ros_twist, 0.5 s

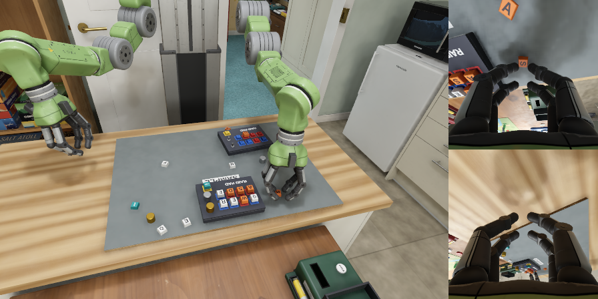R 507 -370 96, 11 22 -97, -89 46 0, 13, tips 18 -15 147, 18 14 146, -18 15 147, -18 -15 147. L 704 154 40, 20 -4 -98, 19 98 0, 14, tips 18 15 147, 18 -15 146, -18 -15 146, -18 15 147. Base. Camera 1118 -107 546, -76 18 -63, 20 98 4

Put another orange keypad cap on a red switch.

right_twist: {linear: {x: 0.000, y: 0.000, z: 0.000}, angular: {x: 0.00, y: 0.00, z: 0.00}}
right_gripper: {position: 0.014}
right_thumb: {thumb_x: 0.000, thumb_y: 0.000, thumb_z: 0.000}
right_index: {index_x: 0.000, index_y: 0.000, index_z: 0.000}
right_middle: {middle_x: 0.000, middle_y: 0.000, middle_z: 0.000}
right_ring: {ring_x: 0.000, ring_y: 0.000, ring_z: 0.000}
left_twist: {linear: {x: 0.001, y: 0.001, z: -0.007}, angular: {x: 0.00, y: 0.00, z: 0.00}}
left_gripper: {position: 0.014}
left_thumb: {thumb_x: 0.000, thumb_y: 0.000, thumb_z: 0.000}
left_index: {index_x: 0.000, index_y: 0.000, index_z: 0.000}
left_middle: {middle_x: 0.000, middle_y: 0.000, middle_z: 0.000}
left_ring: {ring_x: 0.000, ring_y: 0.000, ring_z: 0.000}
cmd_vel: {linear: {x: 0.000, y: 0.000}, angular: {z: 0.000}}
